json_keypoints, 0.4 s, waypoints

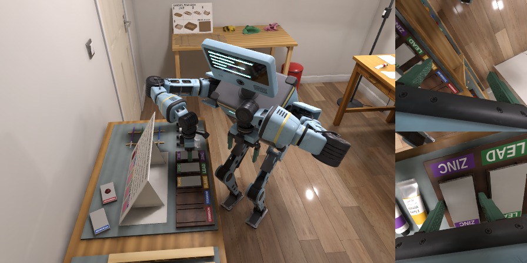R 427 -141 44, 1 0 -100, 71 71 0, 68. L 408 144 214, 0 0 -100, 0 100 0, 110. Base. Camera 1126 538 972, -58 -52 -63, -66 75 -1
{"right": {"points": [426.0, -141.3, 163.7, 395.6, -172.0, 43.5, 457.6, -110.2, 43.9]}, "left": {"points": [407.6, 144.0, 333.7, 407.5, 209.0, 213.7, 407.6, 79.0, 213.7]}, "base": [0.0, 0.0, 0.000]}

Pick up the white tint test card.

{"right": {"points": [426.8, -141.3, 196.5, 396.6, -172.1, 76.3, 458.6, -110.3, 76.8]}, "left": {"points": [407.5, 144.1, 333.7, 407.4, 209.0, 213.7, 407.6, 79.0, 213.7]}, "base": [0.1, 0.0, 0.000]}
